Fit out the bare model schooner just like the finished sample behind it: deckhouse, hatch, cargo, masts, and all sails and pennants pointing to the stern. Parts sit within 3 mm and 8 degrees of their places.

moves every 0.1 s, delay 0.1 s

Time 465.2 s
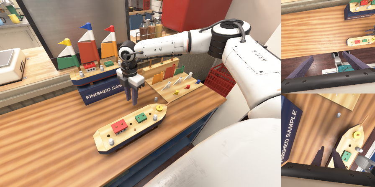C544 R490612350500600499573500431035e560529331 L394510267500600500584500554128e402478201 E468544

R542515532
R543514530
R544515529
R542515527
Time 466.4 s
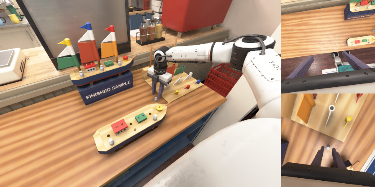C544 R524627374500600500573500431035e579537328 L394510267500600500584500554128e402478201 E468544

hold
R499500499
hold
R499500500
hold
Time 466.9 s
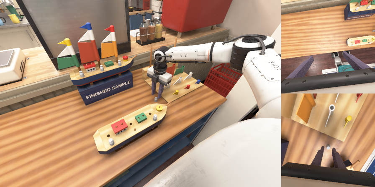C544 R524627374500600500573500431035e579537328 L394510267500600500584500554128e402478201 E468544

hold
R501505500
R501511500e498500501
R501518500
R500521500
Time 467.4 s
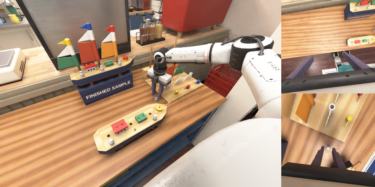C544 R524629373500600500573500431035e578537328 L394510267500600500584500554128e402478201 E468544

R501520500
R500515500
R500508500
hold
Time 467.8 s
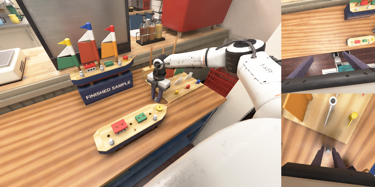C544 R524637373500600500573500431035e576540328 L394510267500600500584500554128e402478201 E468544

hold
R500499500500500500465
hold
hold
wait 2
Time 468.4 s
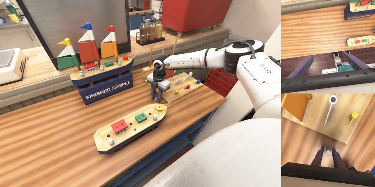C544 R524638373500600500573500431020e576541328 L394510267500600500584500554128e402478201 E468544

hold
hold
R500495500
R500488500
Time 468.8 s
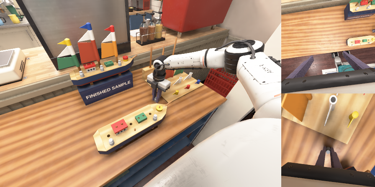C544 R524638373500600500573500431019e576541328 L394510267500600500584500554128e402478201 E468544

R500477499
R498468495
R493461487
R489460478
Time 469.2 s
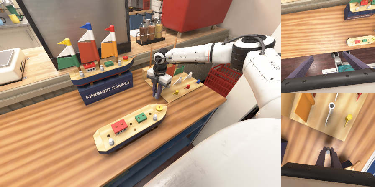C544 R523624371500600500573500431019e581535327 L394510267500600500584500554128e402478201 E468544

R484467468
R481477461
R479486457e498490500
R477490455
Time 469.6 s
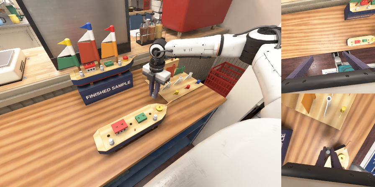C544 R515613355500600501573500431019e583530326 L394510267500600500584500554128e402478201 E468544

R477491454
R477491454
R478491455
R477491455
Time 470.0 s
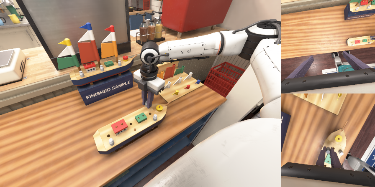C544 R505609335500600500573500431019e579528327 L394510267500600500584500554128e402478201 E468544

R477493454e478492506
R478496455e475492506
R481503461e475496505
R485511470
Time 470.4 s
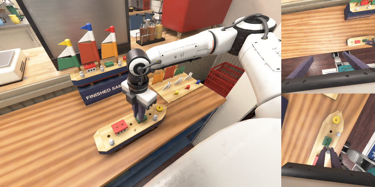C544 R496608316500600500573500431019e568525330 L394511267500600500584500554128e402478201 E468544

R491513482
R496512492
hold
R500502500
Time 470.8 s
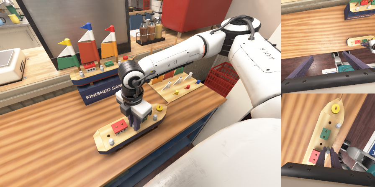C544 R493612311500600500573500431019e564527331 L394510267500600500584500554128e402478201 E468544

hold
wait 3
R500500501
hold
hold
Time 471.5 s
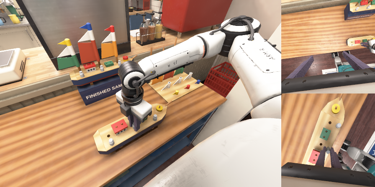C544 R493612311500600500573500431019e564527331 L394510267500600500584500554128e402478201 E468544

hold
R500505500
R500509500
R500510500
R500510500
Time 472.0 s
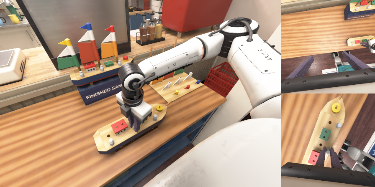C544 R493614311500600500573500431019e564528331 L394510267500600500584500554128e402478201 E468544

R500510500
R500509500
R500505500
hold
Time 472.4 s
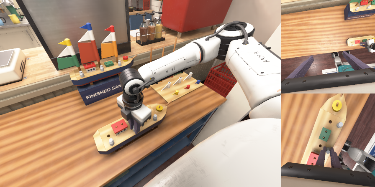C544 R493618311500600500573500431019e563530331 L394510267500600500584500554128e402478201 E468544

hold
R501501500500500500513
hold
hold
hold
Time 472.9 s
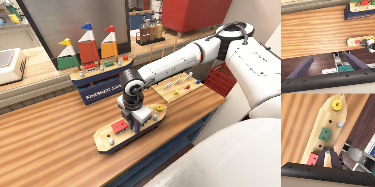C544 R494619311500600500573500431032e563530331 L394510267500600500584500554128e402478201 E468544

R500498500
R499494500
R499487500
R500479500
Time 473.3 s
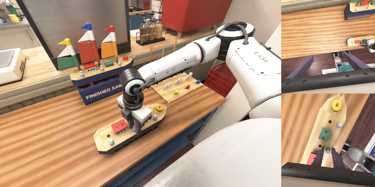C544 R493617311500600500573500431032e563529331 L394510267500600500584500554128e402478201 E468544

R500472500
R500467500
R500466500e503481496
R500468500
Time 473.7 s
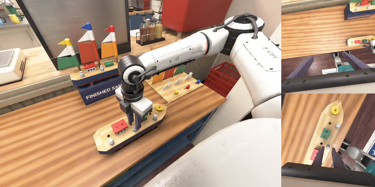C544 R493606311500600500573500431032e565525330 L394510267500600500584500554128e402478201 E468544

R500475500
R501484500
R500492500
hold
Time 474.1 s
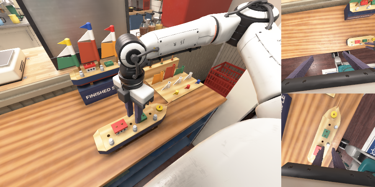C544 R494594311500600500573500431032e566519329 L394510267500600500584500554128e402478201 E468544

hold
R500500500
hold
B499500502
B499500507
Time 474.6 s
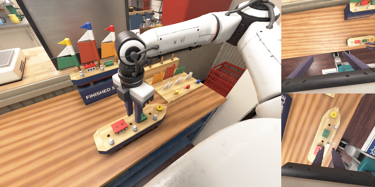C544 R493594311500600500573500431032e566519329 L394510267500600500584500554128e402478201 E468544

B500500514
B500500521
B500500529
L500500499 B500500536
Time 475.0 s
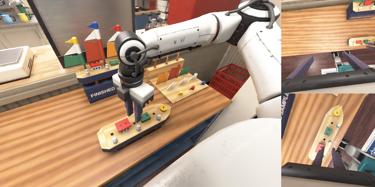C544 R493594311500600500573500431032e566519329 L394510267500600500584500554128e402478201 E468544

B500500543
R499500500 B500500549
B500500555
L499500499 B500500560
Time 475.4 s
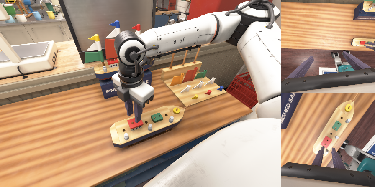C544 R493594311500600500573500431032e566519329 L394510267500600500584500554128e402478201 E468544

B500500565
B500500569
B500500573
B500500577
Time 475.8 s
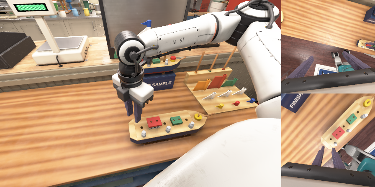C544 R493594311500600500573500431032e569519327 L394510267500600500584500554128e402478204 E468544

B500500580
R499500500 B500500581
B500500582
B500500583
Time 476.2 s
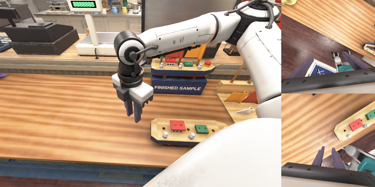C544 R493594311500600500573500431032e570519327 L394510267500600500584500554128e402478204 E468544

B500500583
B500500582
B500500581
B500500579
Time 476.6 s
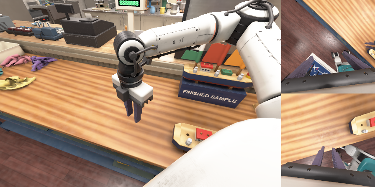C544 R493594311500600500573500431032e566519329 L394510267500600500584500554128e402478201 E468544

B500500575
B500500572
B500500568
B500500564
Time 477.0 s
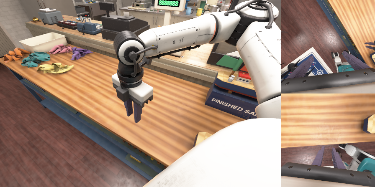C544 R493594311500600500573500431032e569519327 L394510267500600500584500554128e402478203 E468544

B500500559
R501500500 B500500553
B500500547
B500500540
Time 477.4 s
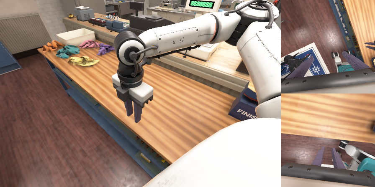C544 R493594311500600500573500431032e568519328 L394510267500600500584500554128e402478203 E468544

L501500501 B500500533
B500500527
B500500520
R501500500 B500500512
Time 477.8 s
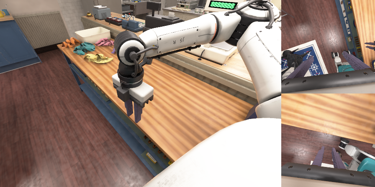C544 R493594311500600500573500431032e567519328 L394510267500600500584500554128e402478202 E468544

L500500501 B499500505
B494500504
B484500509
L501499498 B472499516
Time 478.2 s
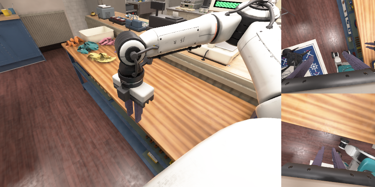C544 R494594311500600499573500431032e566519329 L394510267500600500584500554128e402478202 E468544

B461499523
L501499497 B452499529
B445498533
B440498536
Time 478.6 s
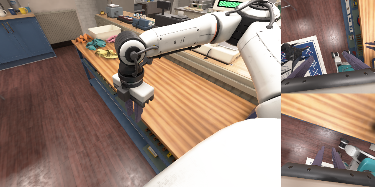C544 R494594311500600500573500431032e566519330 L394510267500600500584500554128e401478205 E468544

L501499499 B436498538
B435498539
B436497539
R499500500 B439498537
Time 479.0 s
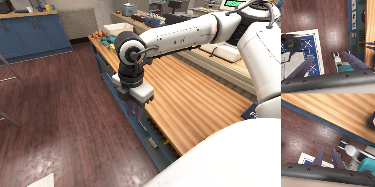C544 R494594311500600500573500431032e566519329 L394510267500600500584500554128e402478201 E468544

B445498533
L500500501 B452499529
B460499524
B470499518
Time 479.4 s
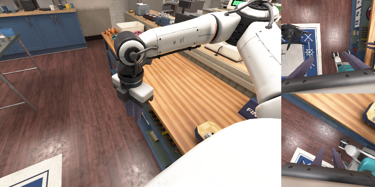C544 R493594311500600500573500431032e566519330 L394510267500600500584500554128e401478204 E468544

R501501501 L500501502 B482500511
R501501502 B493500504
B499500495
B501500486
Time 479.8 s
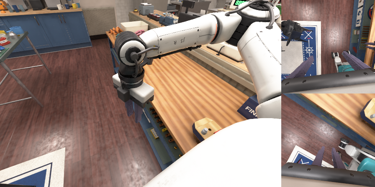C544 R494594311500600500573500431032e566519329 L394510267500600500584500554128e402478201 E468544

B501500476
L501499500 B500500466
B499500457
R501500500 B499500449
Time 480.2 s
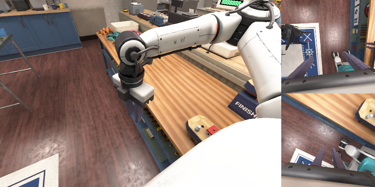C544 R494594311500600500573500431032e564519330 L394510267500600500584500554128e403478199 E468544

B499500442
L501500501 B500500435
B500500429
B500500425
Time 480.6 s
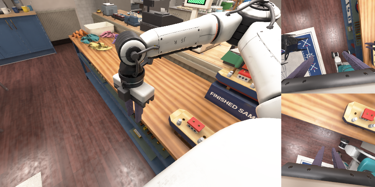C544 R494594311500600500573500431032e567519329 L395510267500600500584500554128e403478202 E468544

R501500500500501500500 B500500423
R501500500 B500500421
B500500420
B500500421
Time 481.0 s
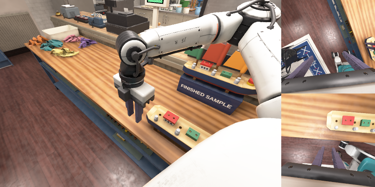C544 R494594311500600500572500431032e563519330 L395510267500600500584500554128e403478198 E468544

B500500423
B500500427
B500500431
B500500437
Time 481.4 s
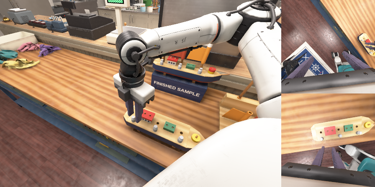C544 R494594311500600500572500431032e564519330 L395510267500600500584500554128e403478199 E468544

B500500444
B500500452
R499500500 L499500499 B500500460
B500500469
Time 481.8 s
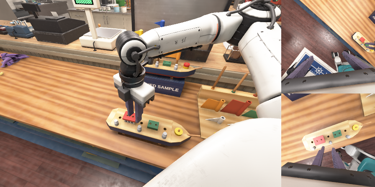C544 R494594311500600500572500431032e565519329 L394510267500600500584500554128e403478200 E468544

B500500479
B500500489
R499500499500499500500 L499500499
hold
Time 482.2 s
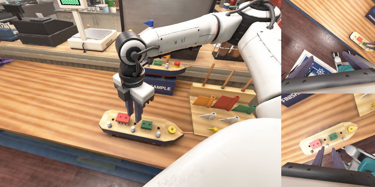C544 R494594311500600500572500431032e566519329 L394510267500600500584500554128e402478201 E468544

hold
hold
hold
R505499503
R511497507
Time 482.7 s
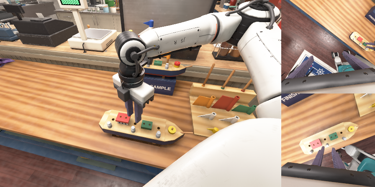C544 R494594311500600500573500431032e567519329 L394510267500600500584500554128e402478201 E468544

R520495514
R529493521
R537491526
R541490529
